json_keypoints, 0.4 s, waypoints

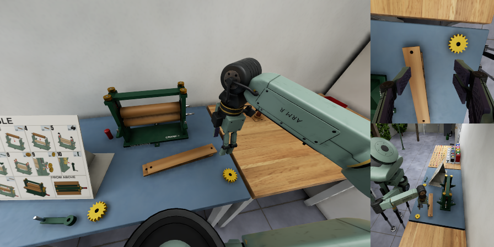R 509 -197 143, 1 0 -100, -100 -7 -1, 72. Base. Camera 237 -15 514, 72 -13 -68, -18 -98 0
{"arm": {"points": [508.4, -196.5, 262.9, 555.2, -193.3, 143.3, 463.8, -199.9, 142.5]}, "base": [0.0, 0.0, 0.000]}

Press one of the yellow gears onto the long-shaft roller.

{"arm": {"points": [439.9, -234.6, 187.3, 481.8, -216.5, 67.3, 397.8, -253.1, 67.3]}}
